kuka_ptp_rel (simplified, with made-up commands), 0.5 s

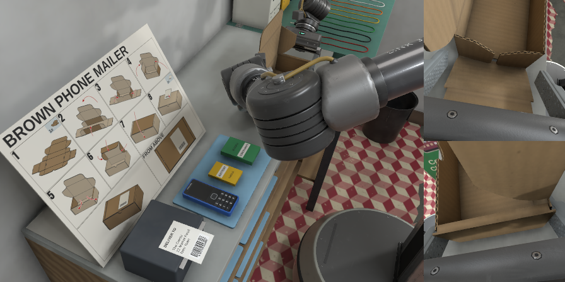R joints 61 41 -96 96 -28 9 48, 475 -95 878, 2 77 -63, 100 -3 0, 105. L joints 66 41 -99 97 -31 11 48, 479 108 893, -2 -74 -68, -100 3 0, 110. Torso joints 830. Base. Camera 281 895 1524, 29 -65 -70, -90 -43 2

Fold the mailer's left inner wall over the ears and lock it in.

R: PTP_REL {A1 0.58, A2 -0.50, A3 -0.30, A4 0.18, A5 -1.14, A6 -1.44, A7 0.63}
R: GRIP(94.8)
L: PTP_REL {A1 10.24, A2 6.30, A3 -2.54, A4 10.47, A5 -7.05, A6 -4.96, A7 -8.75}
L: GRIP(92.4)
SET_torso({t1 0.9})
